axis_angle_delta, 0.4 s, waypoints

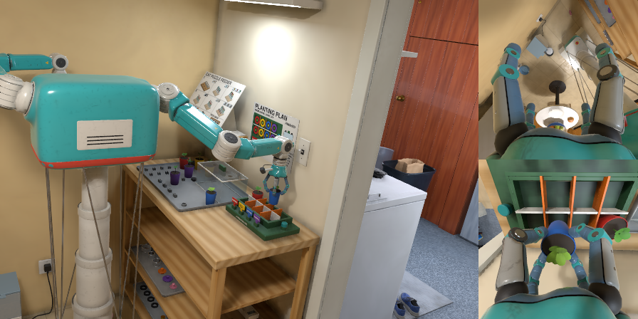R -221 -720 148, -1 1 -100, 73 -69 -1, 47, tips 0 -30 123, 30 0 123, 0 30 123, -31 0 123. L 415 51 365, 0 0 -100, 0 -100 0, 126, tips 0 73 123, 73 0 123, 0 -73 123, -73 0 123. Base. Camera -1573 418 872, 78 -54 -32, -53 -84 12

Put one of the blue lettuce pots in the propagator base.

right position: -0.1 0.2 -2.0; rotation: -1.00 -0.02 0.01 0.7; gripper: 3.2; thumb: 0.0 0.9 -0.3; index: -1.2 0.0 -0.4; middle: -0.2 -1.3 -0.4; ring: 1.4 0.0 -0.5
left position: 0.0 0.0 0.0; rotation: 0.13 0.98 -0.12 0.1
base: 0.0 0.0 0.0
